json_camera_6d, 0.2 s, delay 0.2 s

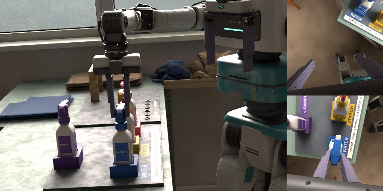R -67 49 1356, 5 96 26, 100 -4 -4, 30. L 228 -87 1267, 6 96 27, -57 -19 80, 128. Base. Camera 610, -6 -96 -27
{"right": {"position": [-0.067, 0.049, 1.356], "rotation": [0.032, -0.264, 0.964, 0.998, -0.042, -0.045], "gripper": 0.030}, "left": {"position": [0.228, -0.087, 1.267], "rotation": [-0.822, 0.201, -0.532, -0.566, -0.191, 0.802], "gripper": 0.128}, "base": [0.000, 0.000, 0.000]}

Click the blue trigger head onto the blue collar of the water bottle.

{"right": {"position": [-0.066, 0.070, 1.362], "rotation": [0.031, -0.276, 0.961, 0.998, -0.051, -0.047], "gripper": 0.020}, "left": {"position": [0.226, -0.085, 1.266], "rotation": [-0.822, 0.204, -0.532, -0.566, -0.191, 0.802], "gripper": 0.128}, "base": [0.000, 0.000, 0.000]}
